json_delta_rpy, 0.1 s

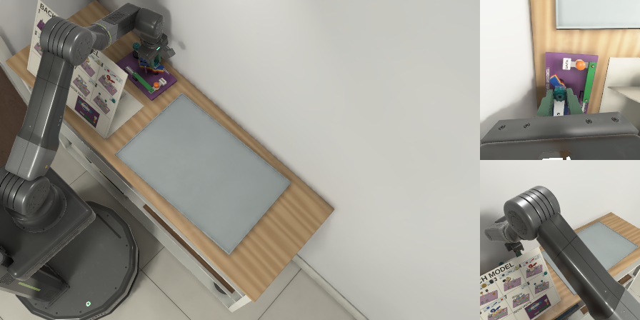R 697 149 938, 0 0 -100, -99 -12 0, 25. Base. Camera 96 -619 2376, 35 18 -92, 67 -73 11

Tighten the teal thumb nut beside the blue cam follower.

{"arm": {"rotation": {"roll": 0.0, "pitch": 0.0, "yaw": -5.6}, "grip": 0.00}}
